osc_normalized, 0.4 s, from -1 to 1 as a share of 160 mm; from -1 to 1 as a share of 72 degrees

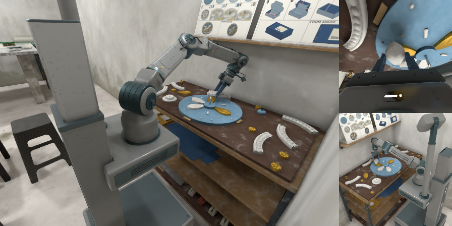R 645 53 85, -31 31 -90, -69 -73 -1, 54. Base. Camera -199 -502 458, 55 68 -49, 78 -62 2

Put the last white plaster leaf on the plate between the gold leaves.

[-0.143, -0.436, -0.055, 0.001, 0.002, 0.164, 0.20, 0.000, 0.000, 0.000]
